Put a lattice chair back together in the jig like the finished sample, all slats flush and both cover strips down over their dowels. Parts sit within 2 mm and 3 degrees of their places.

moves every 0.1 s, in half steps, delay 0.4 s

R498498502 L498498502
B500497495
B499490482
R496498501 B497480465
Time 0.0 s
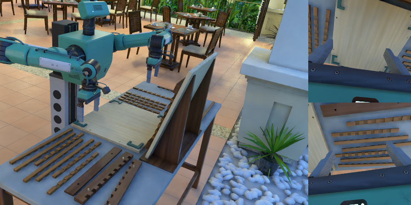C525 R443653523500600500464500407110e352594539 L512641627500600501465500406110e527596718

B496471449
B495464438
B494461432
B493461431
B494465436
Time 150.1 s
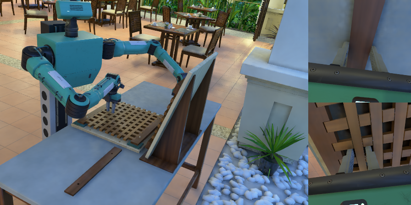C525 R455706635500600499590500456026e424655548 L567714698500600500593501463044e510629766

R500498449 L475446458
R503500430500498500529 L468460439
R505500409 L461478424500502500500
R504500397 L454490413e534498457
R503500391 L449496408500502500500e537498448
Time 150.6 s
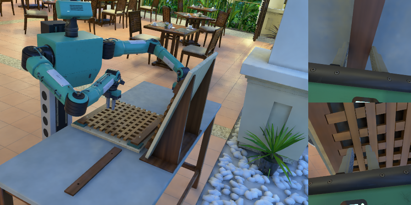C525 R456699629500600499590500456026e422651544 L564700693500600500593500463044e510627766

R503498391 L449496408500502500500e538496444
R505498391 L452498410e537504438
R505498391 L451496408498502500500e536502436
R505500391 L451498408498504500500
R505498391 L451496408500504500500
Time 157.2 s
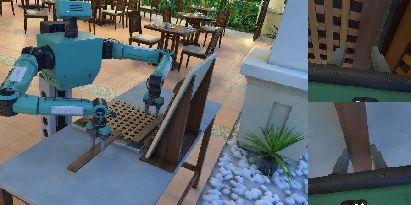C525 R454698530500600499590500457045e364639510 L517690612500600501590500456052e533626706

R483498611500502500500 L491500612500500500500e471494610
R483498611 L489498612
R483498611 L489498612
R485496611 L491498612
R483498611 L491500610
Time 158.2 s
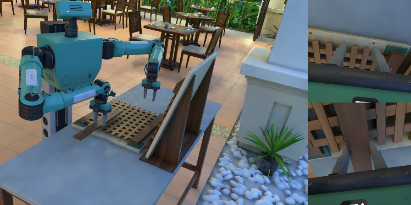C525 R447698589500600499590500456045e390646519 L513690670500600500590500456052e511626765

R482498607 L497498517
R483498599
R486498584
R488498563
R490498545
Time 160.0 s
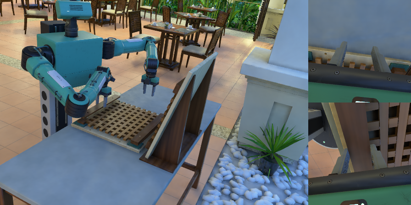C525 R440698637500600498590500457045e424654547 L511690683500600500590500456052e502626775

hold
R498506500
R496512501
R496514501
R498512500
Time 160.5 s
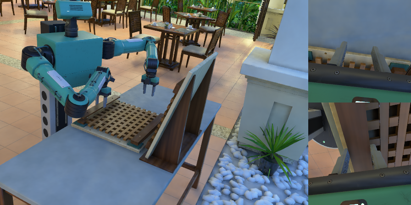C525 R440698637500600498590500457045e424654547 L511690683500600500590500456052e502626775

R498516500
R498516500
R496510501
hold
R498500498500500500500
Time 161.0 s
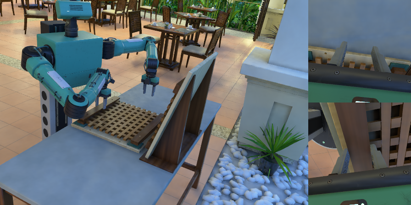C525 R440702637500600498590500456045e423656547 L511690683500600500590500456052e502626775

hold
hold
R498502498
R498506498500500500510
R498506498500500500508
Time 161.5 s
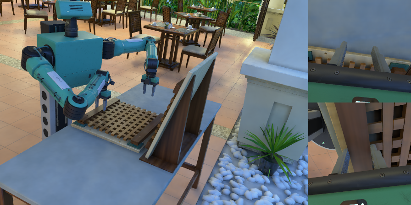C525 R440704637500600499590500456045e422657547 L511690683500600500590500456052e502626775

hold
hold
R496494501
R496470501
R498448500
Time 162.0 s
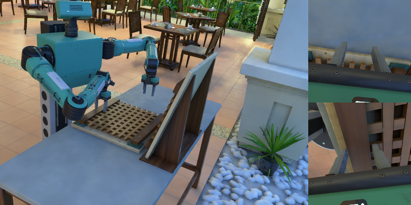C525 R440705637500600499590500456053e422658547 L511690683500600500590500456052e502626775

R498450500
R498466498
R494476489
R491478475e491460475
R483482454e477440458
R479486437
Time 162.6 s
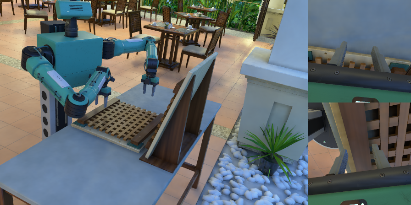C525 R440696637500600499590500456053e424653547 L511690683500600500590500456052e502626775

R474492421500500500500
R472496410
R469500404
R469500404
R469498404498500500500
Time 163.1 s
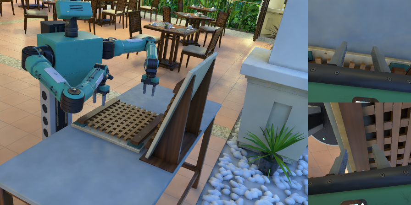C525 R437692626500600499590500456053e415644535 L511690683500600500590500456052e502626775

R469496404
R469492404
R471488404
R471484404
R469484404
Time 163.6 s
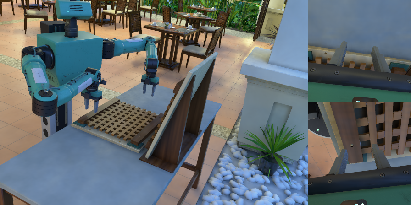C525 R429691601500600499590500456053e387641517 L511690683500600500590500456052e502626775

R471488414
R476490427
R483490444
R488492460
R491496475
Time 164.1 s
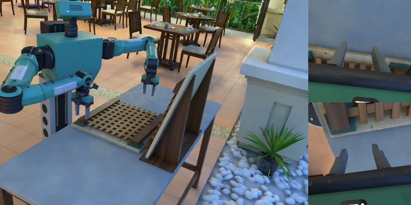C525 R422688576499600499590500456053e356635509 L511690683500600500590500456052e502626775

R493498487
R497498494
hold
hold
hold
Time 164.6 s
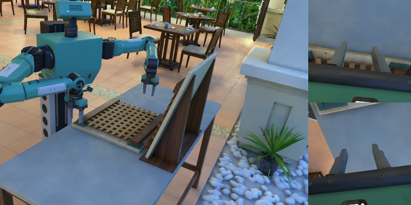C525 R419687565499600499590500456053e345634509 L511690683500600500590500456052e502626775

hold
hold
R498498502
hold
hold
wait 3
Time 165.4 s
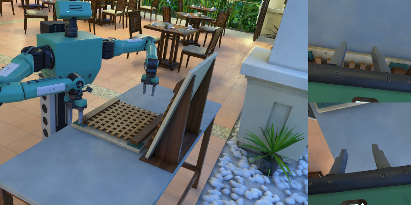C525 R419687564499600499590500456053e345634509 L511690683500600500590500456052e502626775

hold
hold
hold
hold
hold
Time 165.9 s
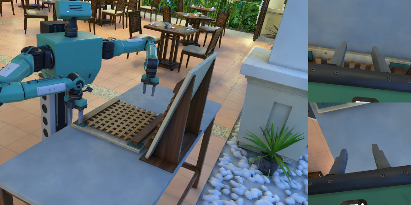C525 R419686565499600499590500456053e345634509 L511690683500600500590500456052e502626775

hold
hold
hold
hold
hold
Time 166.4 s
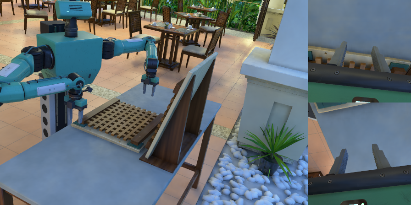C525 R419686565499600499590500456053e345634509 L511690683500600500590500456052e502626775

done
